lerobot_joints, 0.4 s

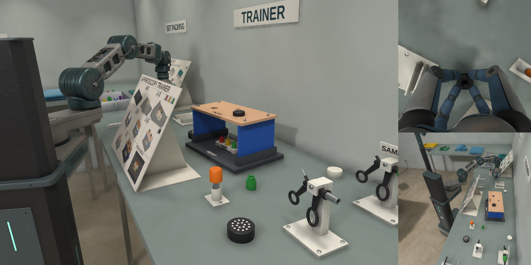R joints 41 -10 58 52 0 70 -35, 636 -376 38, 0 0 -100, 100 7 0, 32, tips 0 -24 157, 25 0 157, 0 26 157, -25 0 157. Torso joints 592. Base. Camera -896 -432 390, 95 -7 -30, -9 -100 -5
{"j1.pos": 40.7, "j2.pos": -9.9, "j3.pos": 57.5, "j4.pos": 52.3, "j5.pos": -0.3, "j6.pos": 70.0, "j7.pos": -34.6, "grip.pos": 20, "thumb_x.pos": 0.0, "thumb_y.pos": -24.2, "thumb_z.pos": 157.0, "index_x.pos": 25.5, "index_y.pos": 0.0, "index_z.pos": 157.0, "middle_x.pos": 0.0, "middle_y.pos": 26.4, "middle_z.pos": 157.3, "ring_x.pos": -25.2, "ring_y.pos": 0.0, "ring_z.pos": 157.0, "t1.pos": 591.5, "forward.pos": 0.0, "left.pos": 0.0, "turn_left.pos": 0.0}

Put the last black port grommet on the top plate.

{"j1.pos": 40.1, "j2.pos": -7.9, "j3.pos": 48.6, "j4.pos": 48.6, "j5.pos": -0.4, "j6.pos": 80.9, "j7.pos": -34.0, "grip.pos": 11, "thumb_x.pos": 0.0, "thumb_y.pos": -8.0, "thumb_z.pos": 149.6, "index_x.pos": 2.8, "index_y.pos": 0.0, "index_z.pos": 145.2, "middle_x.pos": 0.0, "middle_y.pos": 1.2, "middle_z.pos": 144.8, "ring_x.pos": -1.9, "ring_y.pos": 0.0, "ring_z.pos": 144.7, "t1.pos": 591.5, "forward.pos": 0.1, "left.pos": 0.0, "turn_left.pos": 0.0}
